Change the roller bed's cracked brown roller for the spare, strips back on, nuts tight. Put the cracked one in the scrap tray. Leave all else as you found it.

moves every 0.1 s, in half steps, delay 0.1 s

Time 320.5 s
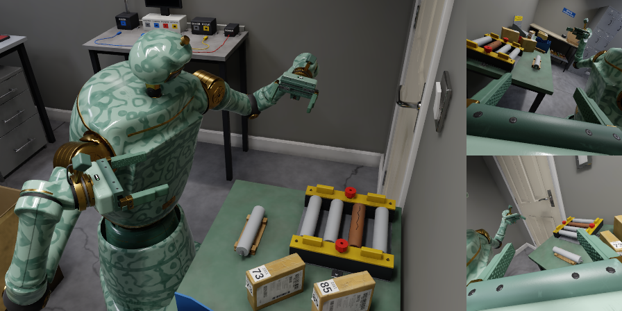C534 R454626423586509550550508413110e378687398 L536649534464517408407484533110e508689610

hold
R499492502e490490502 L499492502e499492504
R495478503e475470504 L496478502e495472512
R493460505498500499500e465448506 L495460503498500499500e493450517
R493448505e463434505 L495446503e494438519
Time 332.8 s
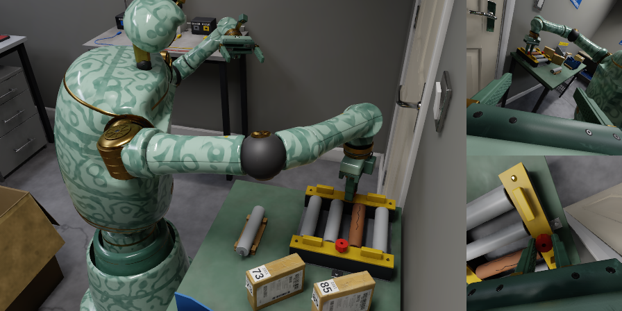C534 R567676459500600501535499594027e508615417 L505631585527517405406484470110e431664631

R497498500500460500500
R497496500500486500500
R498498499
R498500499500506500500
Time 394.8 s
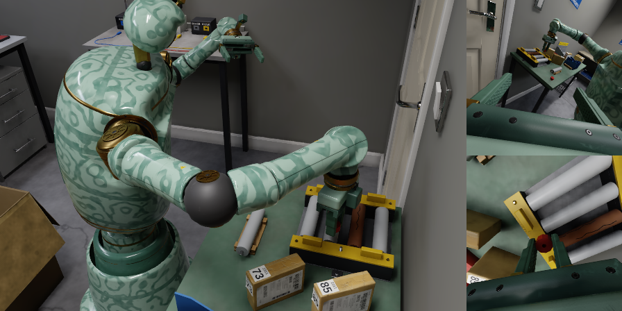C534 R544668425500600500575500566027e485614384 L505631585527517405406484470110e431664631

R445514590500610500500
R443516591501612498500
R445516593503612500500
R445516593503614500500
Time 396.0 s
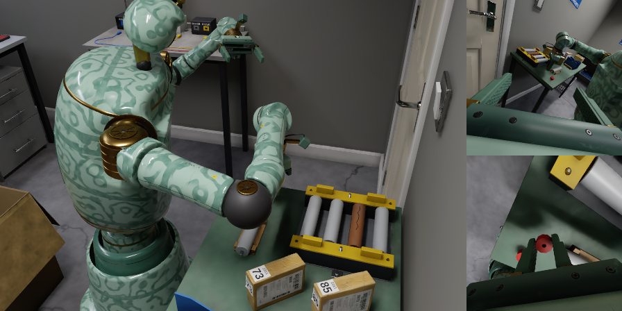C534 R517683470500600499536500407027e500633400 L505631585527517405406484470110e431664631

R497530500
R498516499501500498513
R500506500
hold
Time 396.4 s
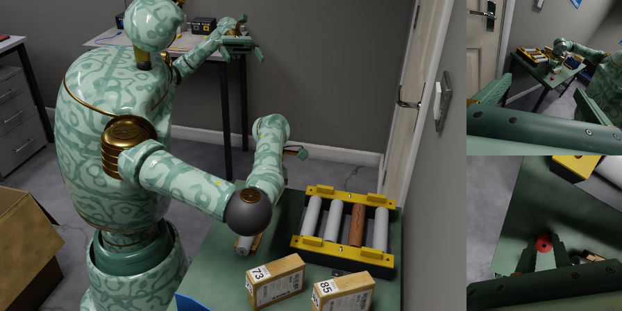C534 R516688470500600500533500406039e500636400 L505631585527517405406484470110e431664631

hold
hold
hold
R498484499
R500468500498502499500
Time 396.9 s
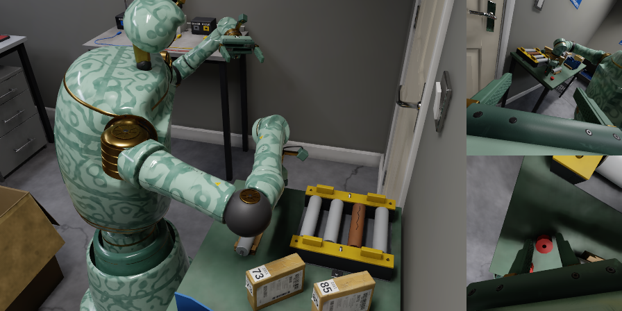C534 R517688470500600500533501406040e500636400 L505631585527517405406484470110e431664631

R507452498497504497500
R518446497497510492484
R539450492496520483500
R562462488494532473500
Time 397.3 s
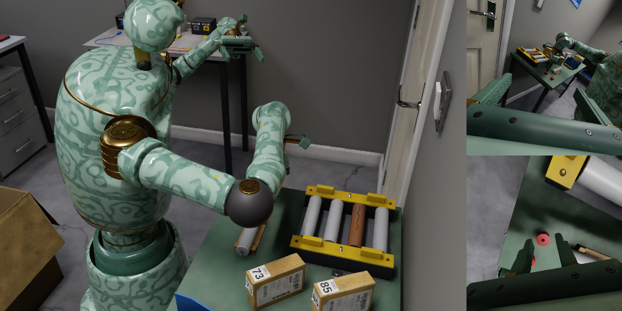C534 R521677470506600498526496403024e501629401 L505631585527517405406484470110e431664631

R587468483495544463500
R606470479497554452500
R613468477499556446500e506472511
R606468479504552447500e505462512
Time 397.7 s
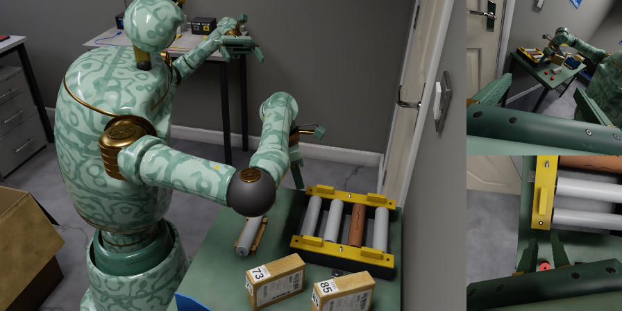C534 R544670465537592487483493402024e502624403 L505631585527517405406484470110e431664631

R581472483506540457500e504464511
R553482488505526470500e502474507
R527492494e502486504
hold
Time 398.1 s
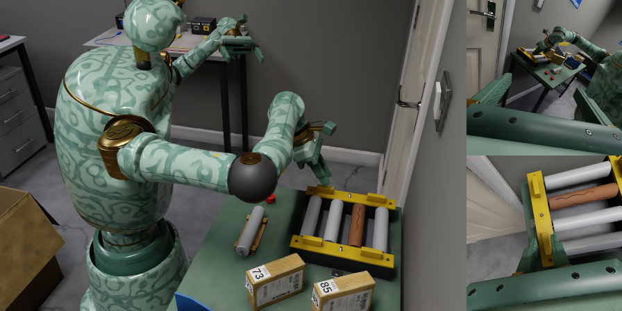C534 R554667463550585483467500406024e503618405 L505631585527517405406484470110e431664631

R500498500500500497500
hold
R498500499500500500500
hold
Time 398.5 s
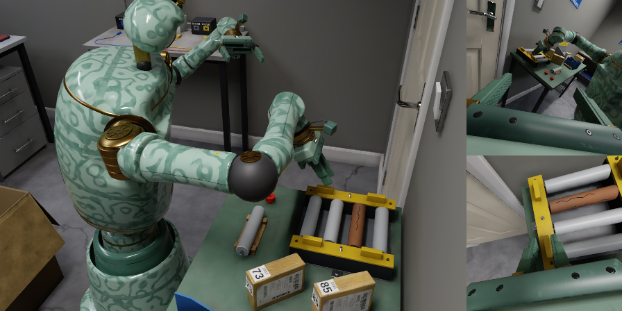C534 R554667463551584483467501406024e503618405 L505631585527517405406484470110e431664631

hold
R498512499e500498500
R497526497e498496499
R497536497501500498500e498498499
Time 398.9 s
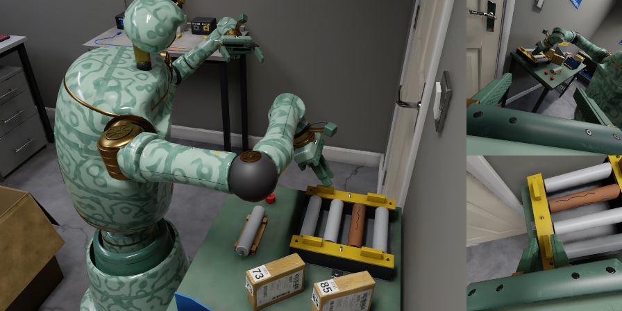C534 R554670463551584483467501406024e503618405 L505631585527517405406484470110e431664631

R498534499e500500500
R498524499e500498500
R498514499e500500500
Re500502500
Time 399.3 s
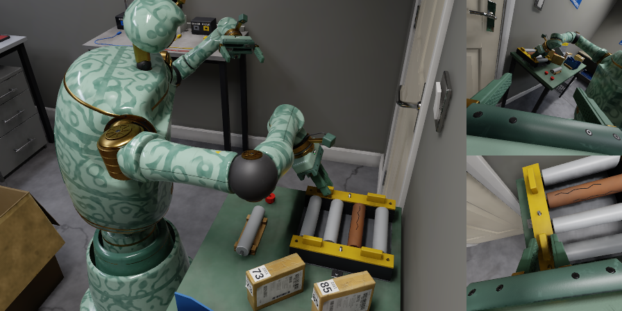C534 R554675463552584483467501406024e503618405 L505631585527517405406484470110e431664631

hold
hold
R500498500500500500476
hold
hold
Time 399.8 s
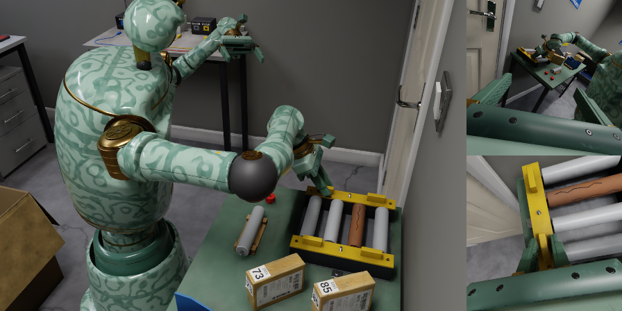C534 R554676463551584483467501406011e503618405 L505631585527517405406484470110e431664631

hold
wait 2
R497488500
R497476500
R498462499
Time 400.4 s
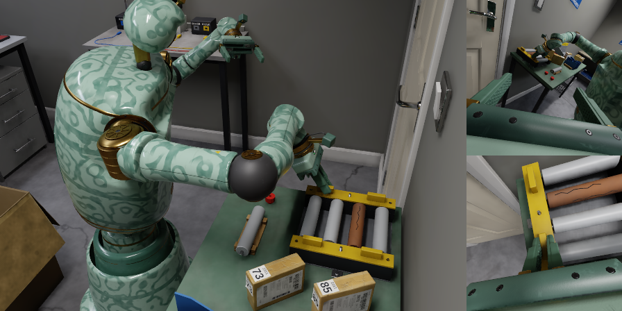C534 R554673463551584483467501406011e502617405 L505631585527517405406484470110e431664631

R497456497499496502500
R488454492498484506500
R478458483498472509500
R466474475499460513500
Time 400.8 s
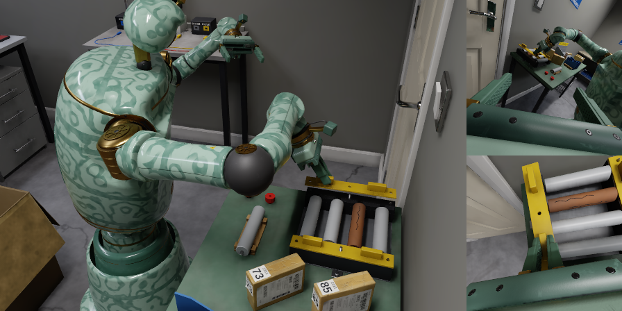C534 R551665461550586488477499403011e499612400 L505631585527517405406484470110e431664631

R457492470500448516500
R446502461498432517500
R436504454501418514500
R430502452505412510500
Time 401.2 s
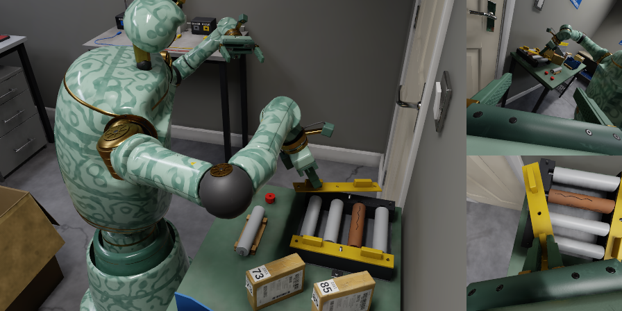C534 R541664453541591509525498403011e486615384 L505631585527517405406484470110e431664631

R429502451509410505500
R433504455510414498500
R439508457511422494500
R444524461512430489500
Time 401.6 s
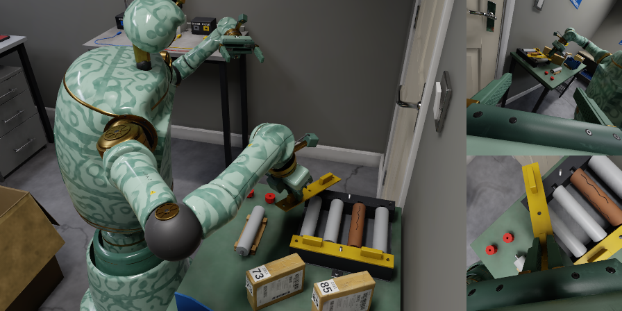C534 R527665444528589536576503436011e464621370 L505631585527517405406484470110e431664631

R451544465513440488500
R463568473512456489500
R475582483507472492500
R488568492503486497500
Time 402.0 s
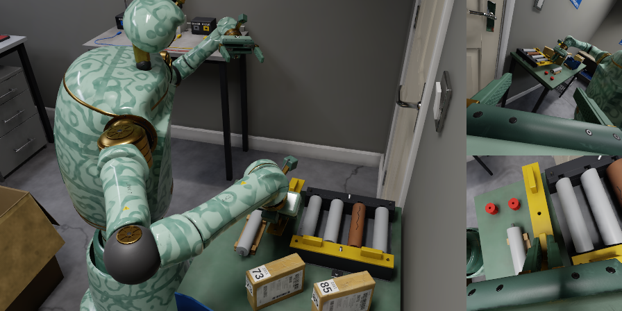C534 R519678438520584551593500464011e452626366 L505631585527517405406484470110e431664631

R494544498501494498500
R498520499
hold
R498500499
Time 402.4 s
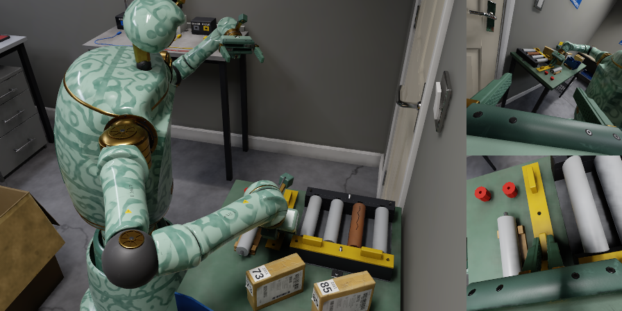C534 R519684438519583552594500467011e452628366 L505631585527517405406484470110e431664631

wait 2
R500504500
R500512500
R498516499
R497514500
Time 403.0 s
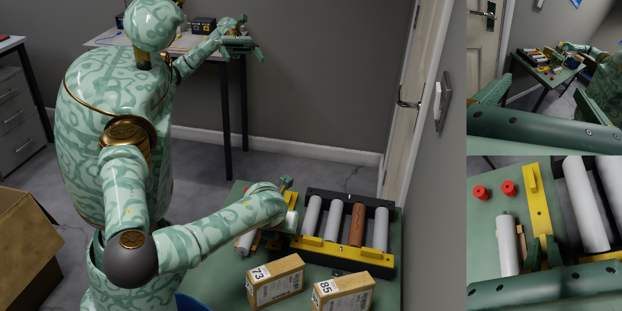C534 R519686438519583552594500467011e452628366 L505631585527517405406484470110e431664631

R497508500
R499508502500500500513
hold
hold
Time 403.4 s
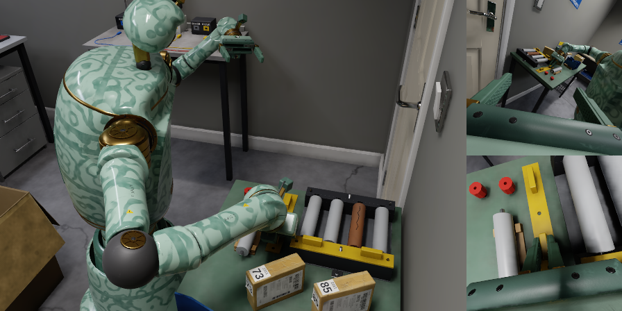C534 R519687438519584552594500467024e452628366 L505631585527517405406484470110e431664631

hold
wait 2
R498488499
R500470500
R501446498500504500500
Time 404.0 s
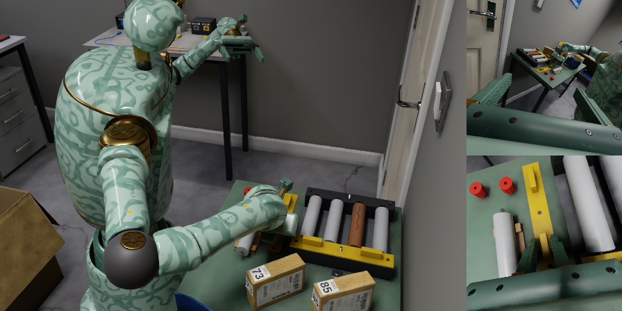C534 R519685438519583552594500467024e452628366 L505631585527517405406484470110e431664631

R504434495497510503500
R513438488493526508500
R520450483489542512500
R527468476487558515500
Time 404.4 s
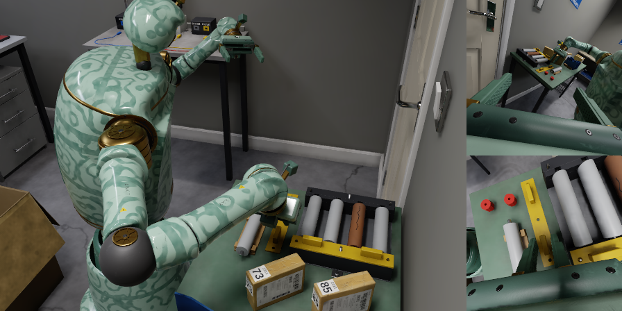C534 R521673435523587545587503450024e452626366 L505631585527517405406484470110e431664631

R529484470487568515500e524484506
R537490464486582509500
R541490459488594505500
R540490458491598498500
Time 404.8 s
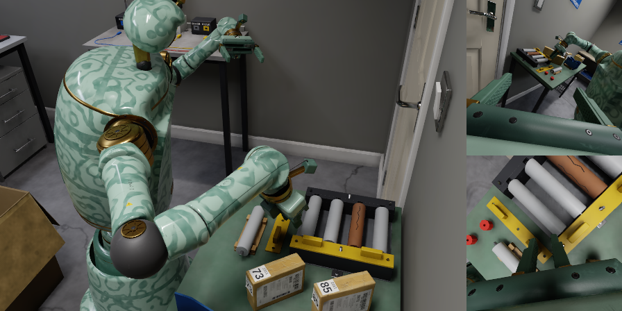C534 R530670427536592516538502407024e458623367 L505631585527517405406484470110e431664631

R540488458494598492500
R537488461496592486500
R533488465497580482500e533490513
R524492476499556483500e523490510
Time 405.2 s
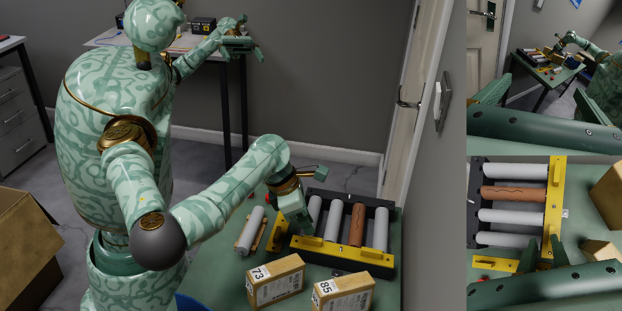C534 R537668420545589491482499402024e465621370 L505631585527517405406484470110e431664631

R515494486499534489500
R507498492500516494500
hold
hold
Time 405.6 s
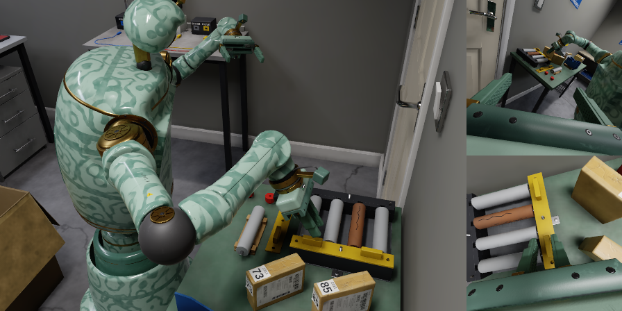C534 R539667418548586484467501406024e467621371 L505631585527517405406484470110e431664631

hold
R497514500
R496528499
R495538496
R497534497
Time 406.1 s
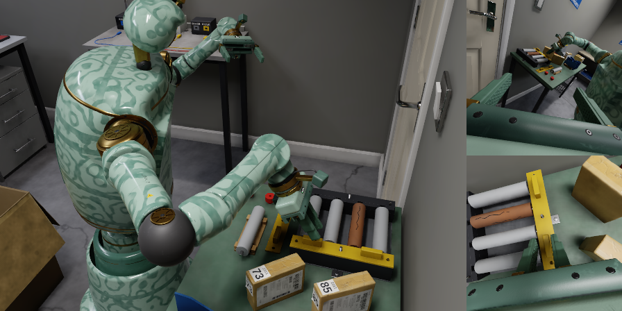C534 R538672418548586483467500406024e466622371 L505631585527517405406484470110e431664631

R497526500
R499514502
hold
hold
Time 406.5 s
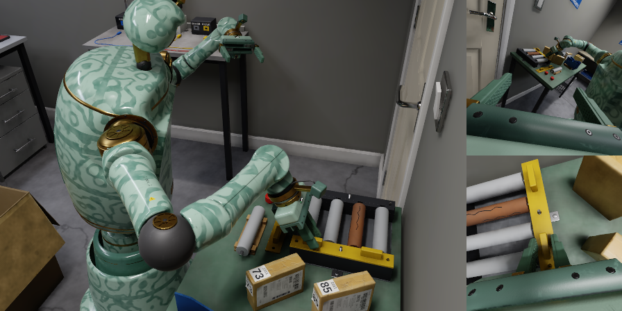C534 R538675418548586483467500406024e466624371 L505631585527517405406484470110e431664631

R498500499500500500476
hold
hold
hold
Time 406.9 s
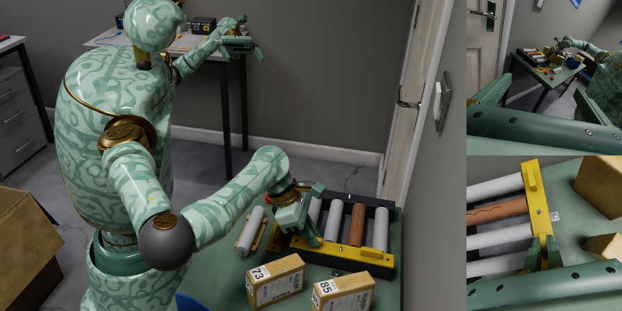C534 R538676417548586484467500406011e466624371 L505631585527517405406484470110e431664631

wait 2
R500488500
R500474500
R500458500
R497444500500502500500
R489422506503510503500
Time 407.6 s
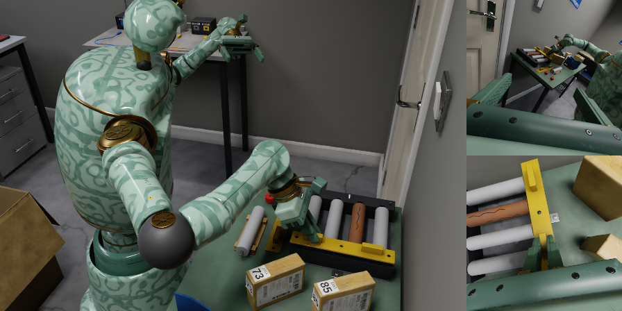C534 R538670417548586484467500406011e466622371 L505631585527517405406484470110e431664631

R475408513506522505500
R452416524509540508500
R431438533511558512500
R417466539509572514500e543452530
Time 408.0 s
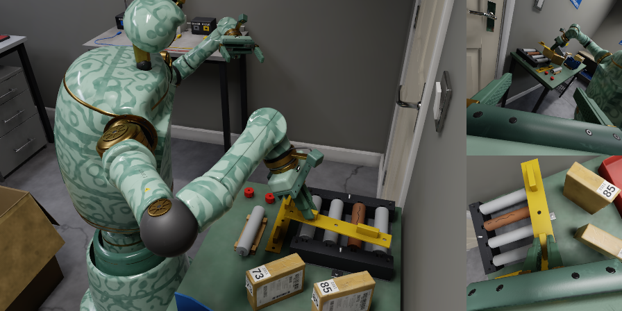C534 R531653421540589479448503415011e470614374 L505631585527517405406484470110e431664631

R408486544508580512500e545458537
R400498547504586511500e545452542 Le500500500
R395500549499590510500e546448548
R397502548492590506500e547450555
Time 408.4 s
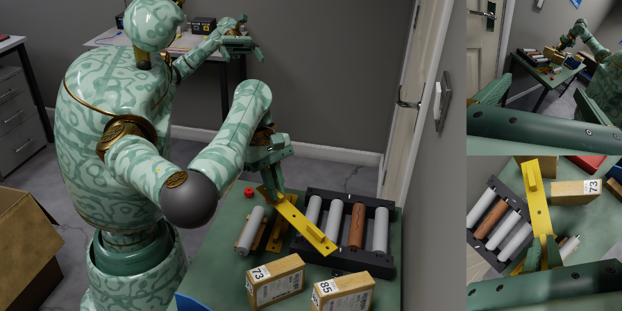C534 R511650430516593467409501458011e480604382 L505631584527517405406484470110e431664631

R402506544486582504500e550468558
R409526543483576501500e556492555
R419550538483568501500
R441576528487548499500
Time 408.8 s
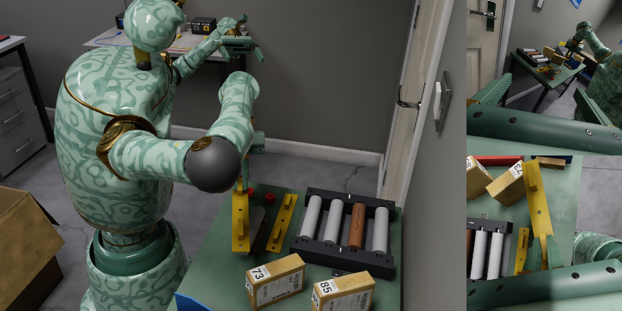C534 R492654439492589455401498514011e491602394 L505631585527517405406484470110e431664631

R461598517492530501500
R481606507
R490600502
R496576502500502500500
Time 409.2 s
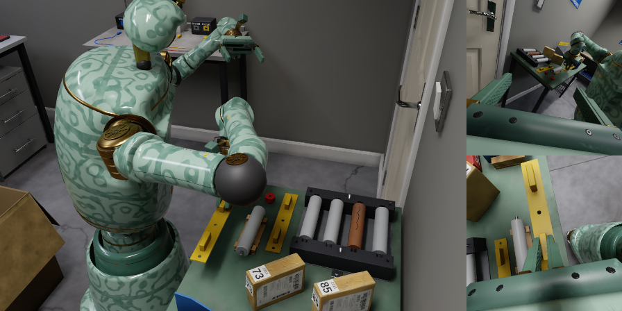C534 R485674442483586453405499533011e498619397 L505631585527517405406484470110e431664631

R499548502
R499524502
hold
hold
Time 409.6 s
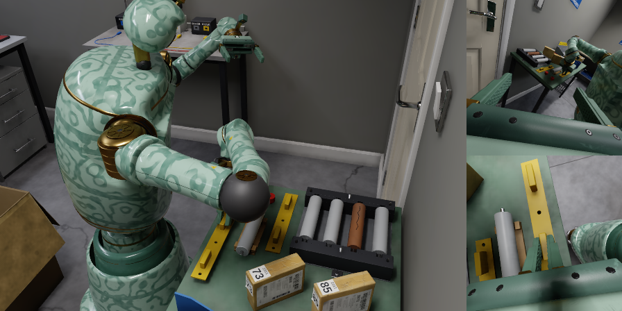C534 R485683443482586453406499534011e499624398 L505631585527517405406484470110e431664631

R500498500
R500500500
R500506500
R500512500
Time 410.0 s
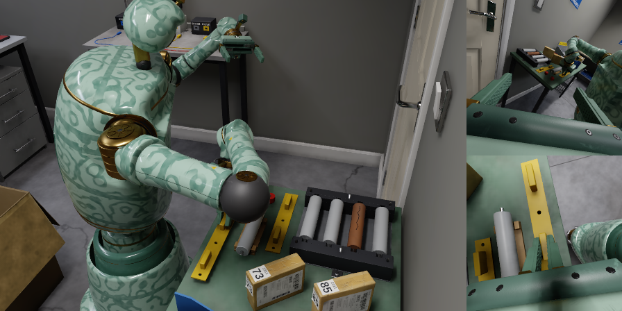C534 R485684443482586453406499533011e499625398 L505631585527517405406484470110e431664631

R500514500
R499512502
R499508502
R500506500500500497513
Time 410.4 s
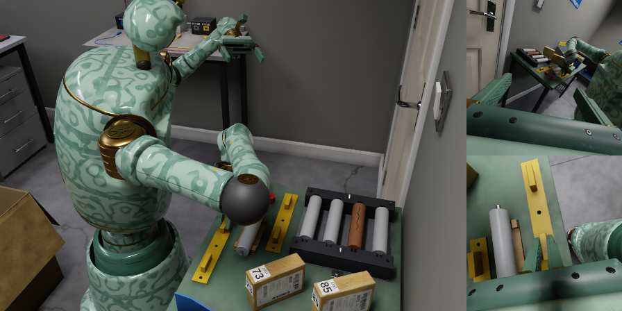C534 R485687443482586453406499533012e499626398 L505631585527517405406484470110e431664631

hold
R498500499500500500500
hold
hold
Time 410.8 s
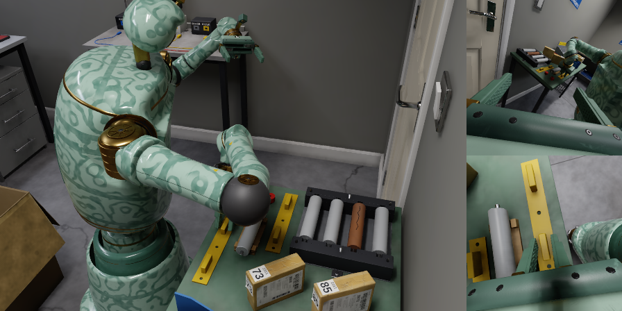C534 R485687443483586453406499533024e499627398 L505631585527517405406484470110e431664631

hold
R500484500
R500468500500498500500
R506450500503494503500
R511446499506488505519
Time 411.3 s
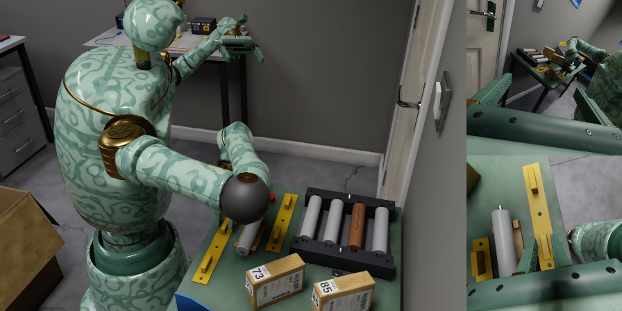C534 R485683443483586453405499532024e498623397 L505631585527517405406484470110e431664631

R525458498512474508500
R539478495518460513500
R559492493527438518500
R576496492534420519500
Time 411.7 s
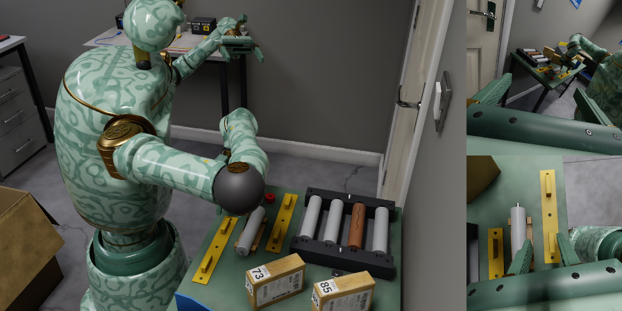C534 R492675442486590459401489509043e494615393 L505631585527517405406484470110e431664631

R586498493535408518500
R593498491535400515500
R593496491532396509500
R594496490531394504500
